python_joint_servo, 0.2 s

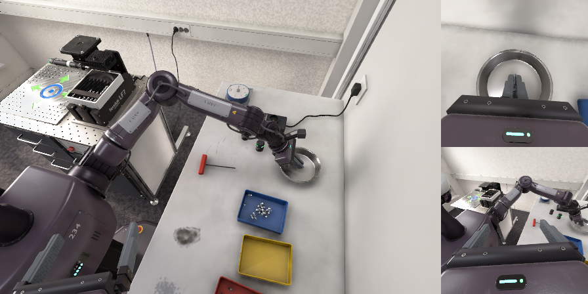R joints 107 35 -45 98 -66 58 -91, 317 27 1258, -38 84 -39, 91 42 1, 110. L joints -43 123 26 79 -31 11 -62, 678 488 893, 68 1 -73, 2 -100 0, 5. Torso joints 549. Camera 543 12 1619, -20 53 -82, 96 29 -4
right.servo_j([1.863, 0.607, -0.790, 1.703, -1.144, 1.014, -1.580])
right.gripper.move(0.110)
left.servo_j([-0.746, 2.141, 0.457, 1.376, -0.537, 0.195, -1.089])
left.gripper.move(0.005)
torso.move(0.549)

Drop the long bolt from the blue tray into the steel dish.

left.servo_j([-0.747, 2.141, 0.457, 1.374, -0.537, 0.198, -1.089])
left.gripper.move(0.026)
